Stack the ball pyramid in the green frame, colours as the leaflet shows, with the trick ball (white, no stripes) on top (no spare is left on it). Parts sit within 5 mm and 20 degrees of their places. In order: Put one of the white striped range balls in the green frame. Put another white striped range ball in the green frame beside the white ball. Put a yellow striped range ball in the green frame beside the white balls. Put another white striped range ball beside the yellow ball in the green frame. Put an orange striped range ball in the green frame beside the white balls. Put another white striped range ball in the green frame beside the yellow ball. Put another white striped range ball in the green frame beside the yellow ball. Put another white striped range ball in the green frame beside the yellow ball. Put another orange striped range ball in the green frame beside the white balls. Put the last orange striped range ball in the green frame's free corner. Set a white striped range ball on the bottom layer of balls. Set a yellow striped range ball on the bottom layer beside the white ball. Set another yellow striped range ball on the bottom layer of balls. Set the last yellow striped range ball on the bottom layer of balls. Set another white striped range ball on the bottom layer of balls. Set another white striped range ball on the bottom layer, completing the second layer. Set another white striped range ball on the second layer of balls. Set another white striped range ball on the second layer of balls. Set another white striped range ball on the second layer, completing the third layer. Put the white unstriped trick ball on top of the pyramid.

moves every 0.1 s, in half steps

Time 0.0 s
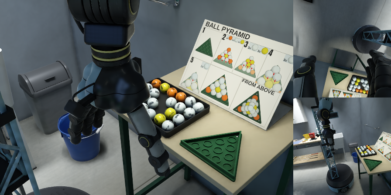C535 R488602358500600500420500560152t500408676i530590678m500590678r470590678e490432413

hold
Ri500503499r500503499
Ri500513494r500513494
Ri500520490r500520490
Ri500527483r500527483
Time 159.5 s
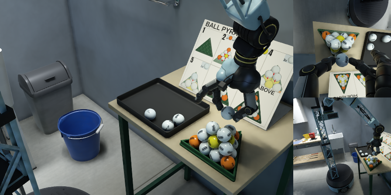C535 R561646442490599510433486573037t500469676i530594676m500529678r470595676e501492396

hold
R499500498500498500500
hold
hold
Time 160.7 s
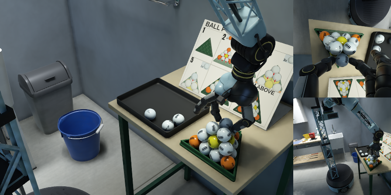C535 R561658442490599510432486572038t500468676i530594676m500530678r470595676e502501398

R500504500
Rt500499500
Rt500499500m500501500
Rt500497500m500503500
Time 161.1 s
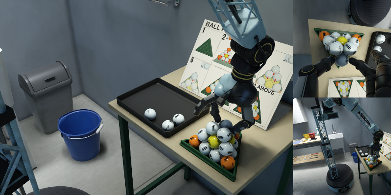C535 R561658442490599510432486572041t500467676i530594676m500531678r470595676e502501398

hold
Ri500504498r500504498
Ri500515492r500515492
R498494501t500499500i500520489r500520489
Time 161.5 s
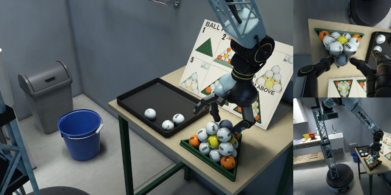C535 R561658442490599510432486572046t500465676i530597675m500534678r470597675e502501398

R498486501i500519488r500519488
R498468501i500515490r500515489
R497452502i500510492r500510492e493462488
R486442508i500507494e493452488
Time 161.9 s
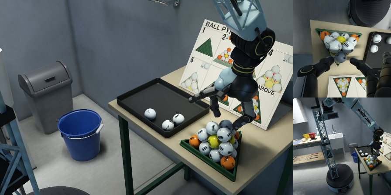C535 R561652442491599510432486572046t500464676i530621660m500534678r470621660e502496397

R470446520r500503497
R453460534501500502500
R437478546
R426492552r500501499e504464514
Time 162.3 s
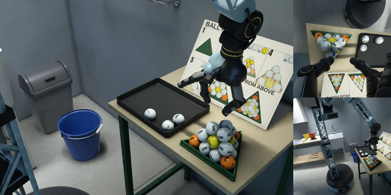C535 R551643449490599510432486572046t500464676i530624657m500534678r470624657e501484398

R423498554502500503500e506472518
R423506554504500502500e512478528
R423514554e517484537
R424526556502500503500e522496545
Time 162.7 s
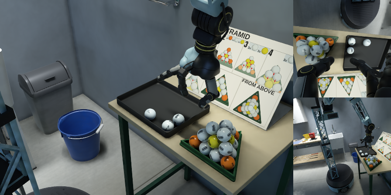C535 R535645460490599512432484572046t500464676i530624657m500534678r470624657e504478404

R423538554e527504558
R423546554e530514568
R423548554501500502500e533516580
R424550553503500501500
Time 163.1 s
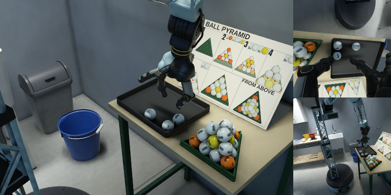C535 R518654472488598513433483572047t500464676i530624657m500534678r470624657e510480419

R428548551e529524590
R432542546501498502500e520530567
R440534540e511538531
R460522528501500502500e504532502
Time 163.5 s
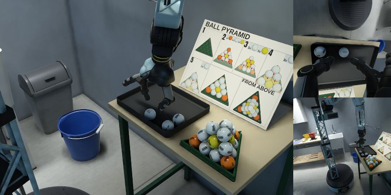C535 R504663482487598513432481571047t500464676i530624657m500534678r470624657e515486434

R479512515e499524491
R494504506e500508496
Re500504500
hold
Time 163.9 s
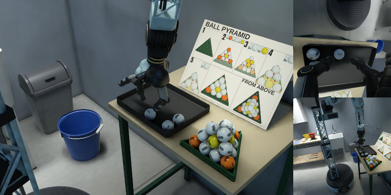C535 R501665484487598514433481572047t500464676i530624657m500534678r470624657e515489433

hold
R502514499
R503528498
R502538499
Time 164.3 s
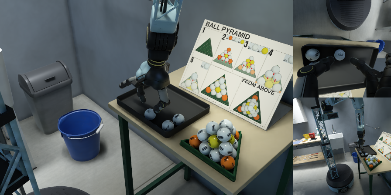C535 R501668484487598514433481571047t500464676i530624657m500534678r470624657e515492433

R502538499
R500534500
R500528500t500502500m500498500
R500518500t500505500m500495500
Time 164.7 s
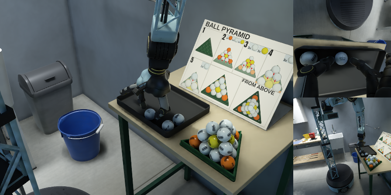C535 R501675484486598514433481572046t500464676i530624657m500534678r470624657e516499435

R500512500m500495500
Rt500505500m500495500
Rt500501500m500499500
Rt500503499i500498502m500494498r500498502
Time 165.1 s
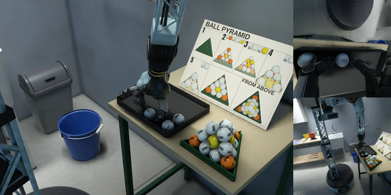C535 R501677484487598514433481572039t500468676i530624657m500531679r470624657e516500435

Rt500506498i500493506m500489497r500494505
Ri500493506r500493506
R500494500i500492506r500492506
R501486497i500492506r500492506
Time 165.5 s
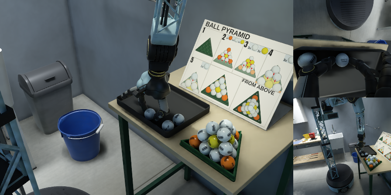C535 R501677484487598514433481572038t500468676i530617663m500529678r470617663e516500434

R510468490i500492506r500492506
R523450480i500492505r500492505e498444492
R538434469499500498500i500492505r500492505e489438460
R549426458i500492505r500492505e477442425
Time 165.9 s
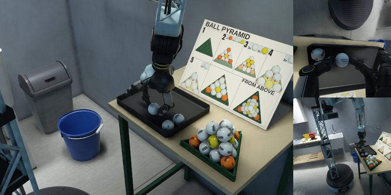C535 R506667480488598514433482572038t500468676i530607670m500529678r470608669e515490431

R557422451i500492505r500492505e468446405
R560420449i500492504r500492504e461454398
R560422449498500501500i500495502r500493503e459456406
R560424449497500499500e459460417
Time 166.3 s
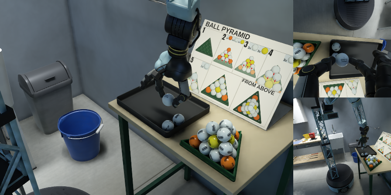C535 R519650469488598513433482572038t500468676i530598675m500529678r470598675e508478412

R560430449i500497501r500497502
R560440449
R562460448499500498500
R562480448
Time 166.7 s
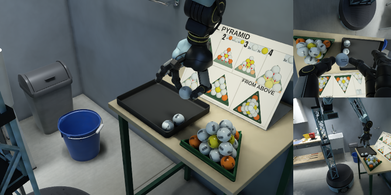C535 R532637458489599512432484572038t500468676i530595676m500529678r470595676e500472399

R563492449e483522463
R560498449e484526465
R560502449499500498500e490528476
R561504450e494528482
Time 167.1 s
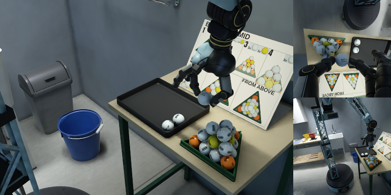C535 R546636447489599512432484572038t500468676i530595676m500529678r470595677e497478392

R555506455496500498500e497530488
R547506461e498522492
R528506477
R514502488
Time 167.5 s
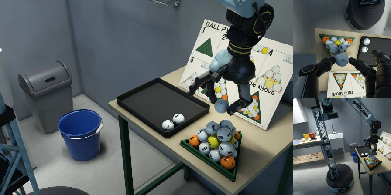C535 R555637439490599511432485572038t500468676i530595676m500529678r470595677e496483390

R505502497
hold
R500500500
hold
R500502500
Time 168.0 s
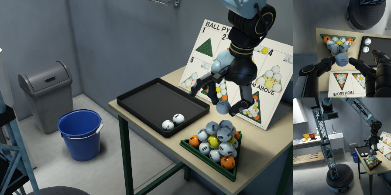C535 R556638438490599510432486572038t500468676i530595676m500529678r470595677e497483390

R500514500
R498528501
R498536501
R500538500
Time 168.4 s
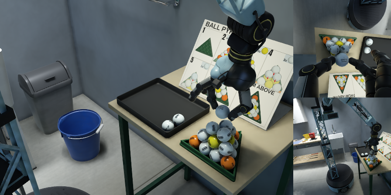C535 R556643438490599510432486572038t500468676i530595676m500529678r470595677e498487391

R500534500
R498528501t500505499m500493498
R500518500t500502500m500497500
R500510500t500499500m500501500
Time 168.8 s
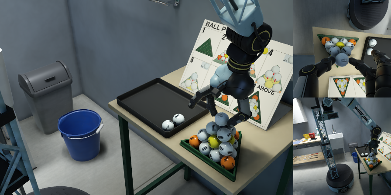C535 R556649438490599510432486572038t500468676i530595676m500529678r470595677e499492392

hold
Rt500499500m500501500
Rt500499500
Rt500497500m500502500
